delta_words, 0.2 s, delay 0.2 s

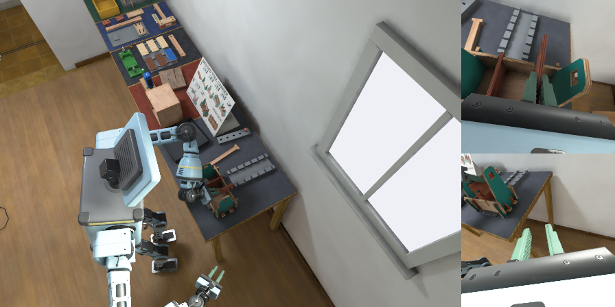R -59 1598 244, 45 47 75, 86 0 -52, 27. L -75 1616 658, 68 64 35, 46 0 -89, 8. Base. Camera 1791, 0 87 48, 100 0 0

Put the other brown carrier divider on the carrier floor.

R right 0 L left 3 down 36 near 4 ccw 2 close 8 B500500500
